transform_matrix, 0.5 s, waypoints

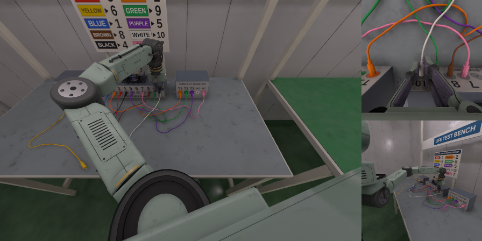R 808 -83 63, -2 1 -100, 29 96 0, 11. Base. Head -18 52. Camera 226 -23 528, 59 -19 -79, -31 -95 0
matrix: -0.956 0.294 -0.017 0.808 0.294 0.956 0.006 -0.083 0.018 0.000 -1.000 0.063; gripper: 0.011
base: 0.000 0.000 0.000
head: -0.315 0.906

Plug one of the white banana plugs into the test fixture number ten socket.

matrix: -0.955 0.296 -0.013 0.812 0.296 0.955 0.005 -0.084 0.014 0.001 -1.000 0.062; gripper: 0.000
